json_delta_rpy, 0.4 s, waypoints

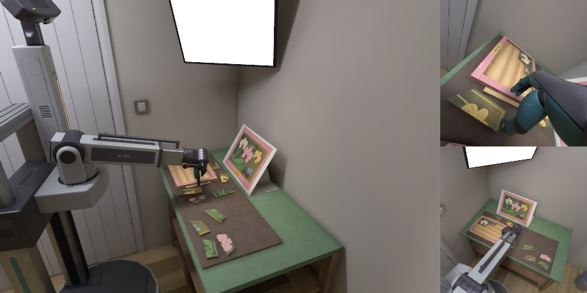R 575 172 77, 0 0 -100, 1 100 0, 60, tips 15 10 122, 23 85 123, 6 85 123, -9 32 78, -18 32 70. Base. Camera 451 -1075 868, 18 89 -42, 98 -20 0

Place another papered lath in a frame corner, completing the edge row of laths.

{"arm": {"position": {"x": 0.4, "y": -0.6, "z": -0.1}, "grip": 0.64, "thumb": {"thumb_x": 0.0, "thumb_y": -0.8, "thumb_z": 0.0}, "index": {"index_x": -0.1, "index_y": -0.3, "index_z": 0.0}, "ring": {"ring_x": 0.0, "ring_y": -0.1, "ring_z": -0.6}, "little": {"little_x": 0.3, "little_y": 0.3, "little_z": 0.4}}, "base": {"forward": -41.3, "left": -20.1, "turn_left": 0.1}}
